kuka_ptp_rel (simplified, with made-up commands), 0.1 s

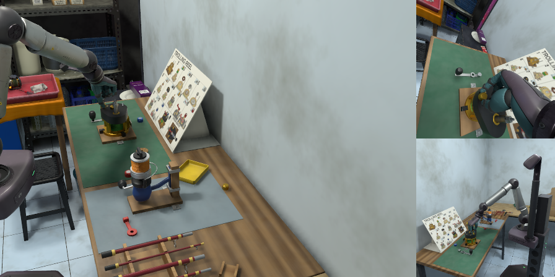R joints -27 21 32 104 4 23 -24, 324 439 128, 1 1 -100, 27 96 1, 3, tips 7 34 124, 22 60 127, 6 44 69, -10 41 63, -21 41 57. Torso joints 575. Base. Camera 639 -1053 794, 5 88 -48, 100 -5 3

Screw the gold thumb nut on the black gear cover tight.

GRIP(0.0)
SET_index({index_x -1.4, index_y -0.3, index_z 0.1})
